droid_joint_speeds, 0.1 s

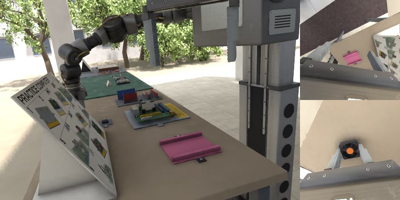R joints 82 21 -122 37 -62 22 -24, 656 -386 32, 0 0 -100, -69 -73 0, 49. L joints 127 44 -127 103 -75 23 8, 511 370 303, 0 0 -100, 69 -73 0, 110. Torso joints 780. Base. Camera 704 664 334, -36 -90 -26, -91 40 -11

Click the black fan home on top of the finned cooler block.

[0.22, 0.71, 0.71, 1.66, -0.39, -0.95, 1.11, 0.65, 0.01, 0.00, 0.00, 0.01, 0.00, 0.00, 0.01, 0.00, -0.001, 0.000, 0.000, 0.00]
